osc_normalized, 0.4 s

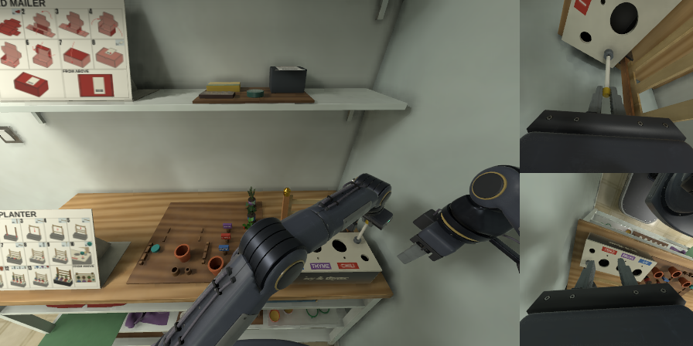R 274 -359 332, 15 7 -99, -43 90 0, 41. L 445 -383 232, 25 -43 -87, 86 50 0, 13. Base. Camera 59 -4 720, 81 -1 -59, -1 -100 0

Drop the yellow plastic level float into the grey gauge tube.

[0.000, 0.000, 0.000, 0.000, 0.000, 0.000, 0.25, -0.001, 0.005, -0.061, 0.000, 0.000, 0.000, 1.00, 0.000, 0.000, 0.000]
